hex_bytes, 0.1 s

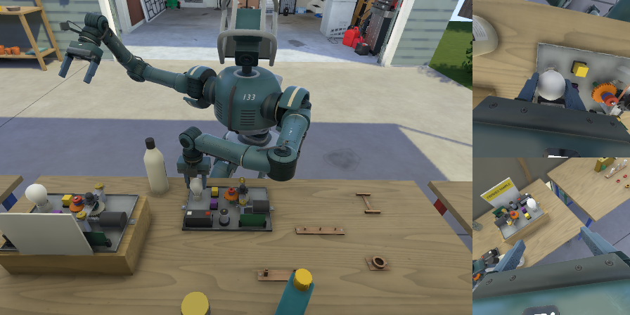R -554 335 878, -29 69 -67, -91 0 41, 110. L -134 669 693, 1 100 -1, 100 -1 -7, 48. Base. Camera 743, 1 61 79, 100 -2 0

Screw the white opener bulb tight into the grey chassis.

8008008008008008000007FD7FD8007FE802807932800800800
